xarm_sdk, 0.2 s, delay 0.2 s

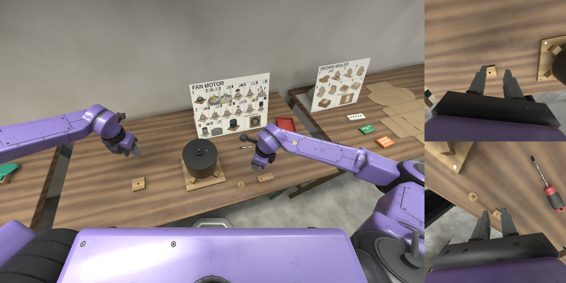R 385 -189 121, 0 0 -100, 90 -43 0, 26. L 411 332 173, 0 0 -100, -11 -99 0, 38. Base. Head 0 57. Camera 120 0 719, 54 0 -84, 0 -100 0
right.set_servo_cartesian([384.8, -189.0, 121.0, 179.8, 0.0, 64.7])
right.set_gripper_position(239)
left.set_servo_cartesian([410.8, 331.9, 172.6, 180.0, -0.2, -6.0])
left.set_gripper_position(345)
base.move(0.0, 0.0, 0.0)
head.move(0.1, 57.4)

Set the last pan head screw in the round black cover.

right.set_servo_cartesian([367.4, -282.4, 59.5, 179.6, 0.4, 56.6])
left.set_servo_cartesian([410.8, 332.2, 172.4, 180.1, -0.3, -6.1])
head.move(0.1, 57.2)
